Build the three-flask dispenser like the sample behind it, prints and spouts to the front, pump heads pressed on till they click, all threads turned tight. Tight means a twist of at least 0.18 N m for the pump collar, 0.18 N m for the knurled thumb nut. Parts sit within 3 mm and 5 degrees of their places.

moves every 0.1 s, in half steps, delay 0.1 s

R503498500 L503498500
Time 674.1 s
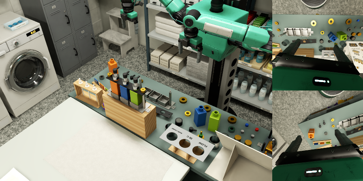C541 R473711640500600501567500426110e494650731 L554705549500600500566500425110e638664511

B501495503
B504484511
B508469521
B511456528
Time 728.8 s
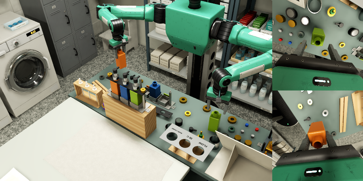C541 R457743614499600501421500439049e425705700 L585757501501600500411501545072e671694537

R587468415498482501500
R588468412500482500500
R588474412499482498500
R589484414497484500500
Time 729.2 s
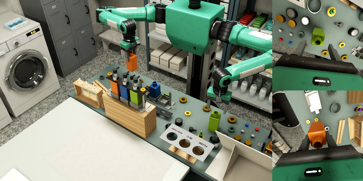C541 R476736595499600501430500429049e429699673 L585757501501600500411501545072e671694537

R580516422497486500500
R564550438497490500500e535516424
R536584465
R510598490
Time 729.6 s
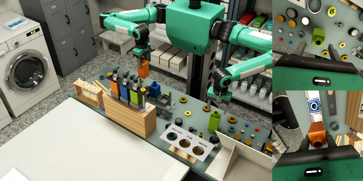C541 R493739578500600500437500422049e438699652 L585757501501600500411501545072e671694537

R498594504
R496574505500500500500
R500548503
R500528503
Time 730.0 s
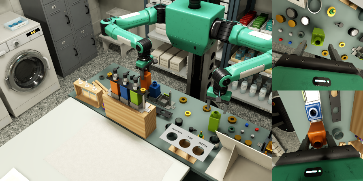C541 R494760577500600500438500422049e438709650 L585757501501600500411501545072e671694537

R500512503
hold
hold
hold
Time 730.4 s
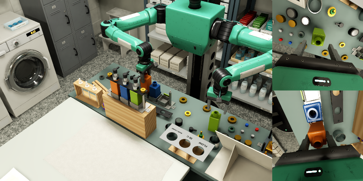C541 R494762576500600500438499422049e438711650 L585757501501600500411501545072e671694537

hold
R498496504
hold
hold
R501498504
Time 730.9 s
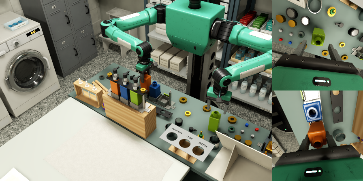C541 R494762577500600500438499422049e438710651 L585757501501600500411501545072e671694537

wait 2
R500500503
R501504504
R501508504
R500508503
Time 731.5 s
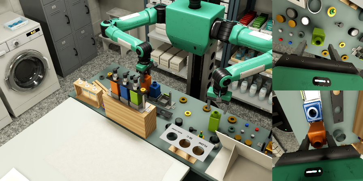C541 R494763577500600500438499422049e437711651 L585757501501600500411501545072e671694537

R500508503
R501510502
R501510502
R500510503
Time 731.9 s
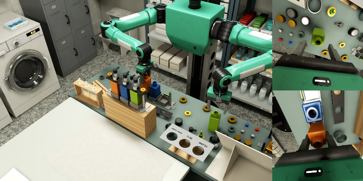C541 R494765577499600500438499422049e438712651 L585757501501600500411501545072e671694537

R501510504
R501508504
R500508503
R500508503
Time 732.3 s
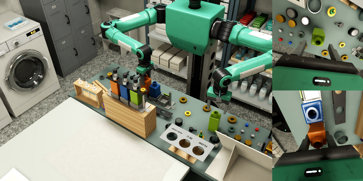C541 R494768577500600500438499422049e438713651 L585757501501600500411501545072e671694537

R500510503
R500508503
R500508503
R500508503
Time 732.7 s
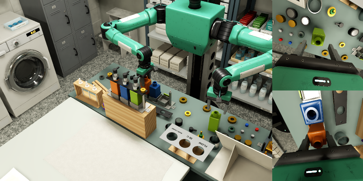C541 R494770577500600500438499422049e438714651 L585757501501600500411501545072e671694537

R500508503
R500506503
hold
hold
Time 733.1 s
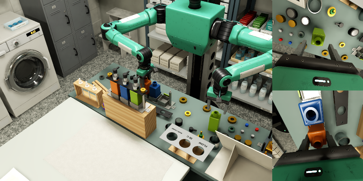C541 R494772577500600500438499422049e438715651 L585757501501600500411501545072e671694537

hold
R500498503500498500511 L500508503
R500496503 L500520503
R500486503 L500532503
R501468502 L500542503500502503500
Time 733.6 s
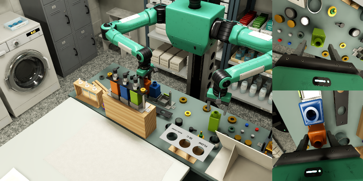C541 R494771577500600500439499421060e438715651 L585762501501600500411501545072e671695537

R501440504 L501542504
R497416509 L501536504
R475414537 L501528504
R450426569 L500522503
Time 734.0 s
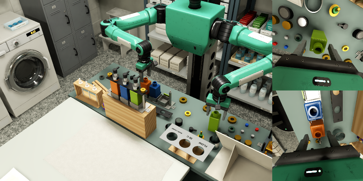C541 R493758578500600499439499421060e437710651 L585769501499600500411499546072e671697536

R434444590e458476597 L498512504
R428454599e462480610 L498504504500500500474e494510495
R425456603e466486619 L500502503e498508497
R428458604e474490620 Le498506497
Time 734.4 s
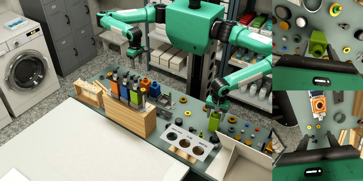C541 R477745599500600499439499421060e428703677 L585772501500600500411499546050e670699536

R427458602
R426458600
R425460603 L501498502500500500495
R427462602
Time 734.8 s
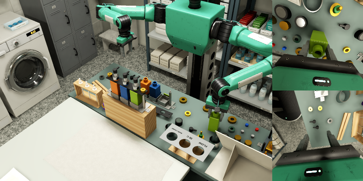C541 R462736620500600499439499421060e425703703 L585772501499600500411499546049e671700536

R428472599
R433488593
R444506578e518514590
R458518559e517510571
